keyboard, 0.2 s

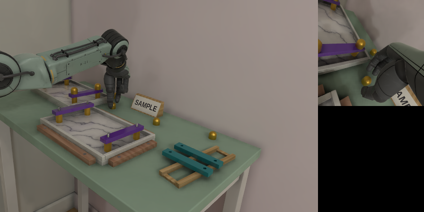R -145 333 955, -3 100 3, 6 -3 100, 41, tips 20 26 149, 31 86 150, 8 86 150, -14 48 80. Camera 1228, 3 33 94, 100 -9 0

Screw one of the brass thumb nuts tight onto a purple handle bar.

> f11 x18 thumb 0 8 0 index 0 -6 0 middle 0 -7 0
